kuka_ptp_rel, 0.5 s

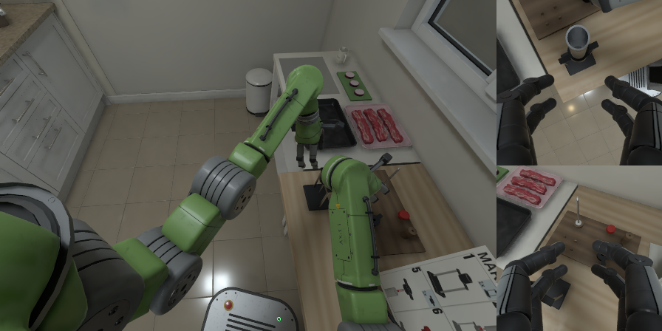R joints -13 -44 84 70 110 102 -67, 515 -258 237, 49 -52 -70, -73 -68 0, 34, tips 18 -25 146, 18 25 147, -18 25 146, -18 -25 147. L joints -23 23 63 21 62 -127 63, 568 -84 251, -4 -30 -95, -99 15 0, 66, tips 18 41 147, 18 -41 147, -18 -41 147, -18 41 147. Torso joints 744. Base. Camera 103 15 819, 55 13 -82, 22 -97 0

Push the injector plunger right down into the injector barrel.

R: PTP_REL {A1 15.35, A2 18.30, A3 -2.92, A4 -14.24, A5 14.82, A6 -0.71, A7 -14.68}
R: GRIP(33.6)
L: PTP_REL {A1 7.63, A2 -27.42, A3 9.50, A4 12.93, A5 8.44, A6 26.16, A7 -8.45}
L: GRIP(66.1)
SET_torso({t1 0.8})
